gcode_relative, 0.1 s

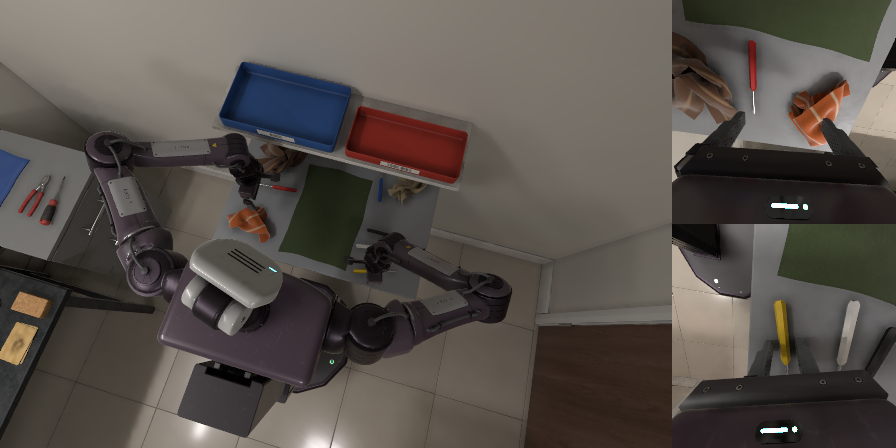R 290 -230 778, 0 0 -100, 97 26 0, 32. L 428 218 882, 0 0 -100, -100 -8 0, 110. Base. Camera 66 -163 2041, 27 8 -96, 27 -96 0

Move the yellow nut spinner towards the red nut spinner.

T1 G91 G1 X-0.2 Y-0.1 Z-0.6
